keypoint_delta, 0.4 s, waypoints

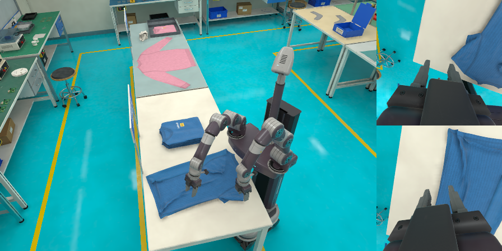R -46 1368 948, -18 97 -16, -66 0 75, 46. L 265 1349 901, 9 100 -3, -39 6 92, 47. Base. Camera 1536, -3 66 75, 100 4 0

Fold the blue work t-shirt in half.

R436513482461491485473490494 L489517555528495513497501503 B500500501
